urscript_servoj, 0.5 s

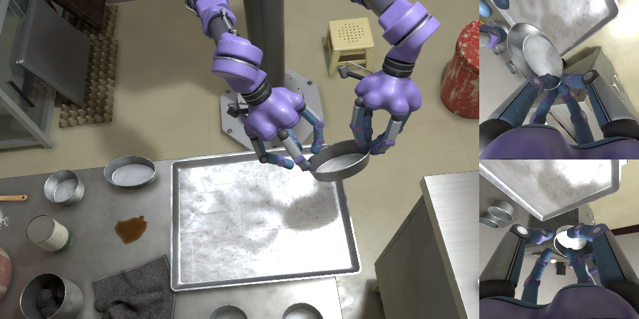R joints 41 -8 74 49 -108 -54, 790 -90 242, 41 37 -83, -17 93 33, 44, tips 0 -31 179, 34 0 179, 0 33 179, -33 0 179. L joints 43 -11 70 39 -105 37, 797 74 222, 40 -29 -87, -91 0 -42, 11, tips 0 17 177, 10 -1 179, -3 -13 176, -4 2 176. Camera 1230 -235 1094, -48 1 -88, 20 97 -10
servoj([0.7201, -0.1348, 1.2981, 0.8522, -1.8792, -0.9447]) # right
rq_move(197) # right
set_thumb([0.000, -0.031, 0.179]) # right
set_index([0.034, 0.000, 0.179]) # right
set_middle([0.000, 0.033, 0.179]) # right
set_ring([-0.033, 0.000, 0.179]) # right
servoj([0.7428, -0.1987, 1.2204, 0.6858, -1.8367, 0.6372]) # left
rq_move(241) # left
set_thumb([0.000, 0.017, 0.177]) # left
set_index([0.010, -0.001, 0.179]) # left
set_middle([-0.003, -0.013, 0.176]) # left
set_ring([-0.004, 0.002, 0.176]) # left

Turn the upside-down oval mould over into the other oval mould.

servoj([0.7222, -0.1071, 1.1655, 0.8728, -1.6756, -1.1148]) # right
rq_move(221) # right
set_thumb([0.000, -0.022, 0.179]) # right
set_index([0.025, 0.000, 0.179]) # right
set_middle([0.000, 0.023, 0.179]) # right
set_ring([-0.024, 0.000, 0.179]) # right
servoj([0.7428, -0.1981, 1.2204, 0.6871, -1.8368, 0.6373]) # left
rq_move(255) # left
set_thumb([0.001, 0.014, 0.176]) # left
set_index([-0.010, -0.002, 0.166]) # left
set_middle([0.000, -0.004, 0.171]) # left
set_ring([0.005, 0.000, 0.170]) # left
